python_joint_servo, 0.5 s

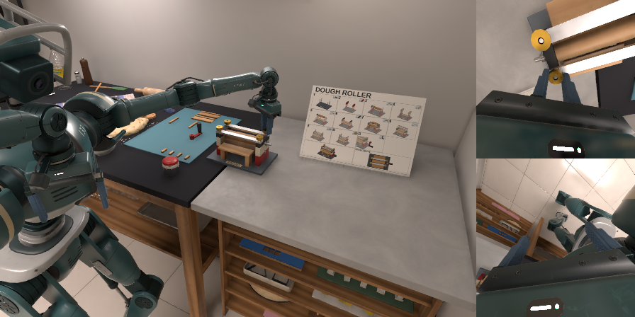R joints 153 40 -105 140 -37 77 -36, 199 -120 1133, 0 -1 -100, -84 -54 1, 110. L joints 94 49 -78 39 -100 101 -150, 553 526 1040, 0 0 -100, -65 76 0, 26. Torso joints 402. Base. Camera 637 -556 1573, -15 84 -52, 98 18 0
right.servo_j([2.664, 0.697, -1.825, 2.437, -0.647, 1.338, -0.630])
right.gripper.move(0.110)
left.servo_j([1.632, 0.860, -1.359, 0.686, -1.751, 1.763, -2.620])
left.gripper.move(0.026)
torso.move(0.402)
base.move(0.000, 0.000, 0.000)

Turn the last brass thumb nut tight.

left.servo_j([1.632, 0.861, -1.359, 0.686, -1.751, 1.763, -2.611])
left.gripper.move(0.036)
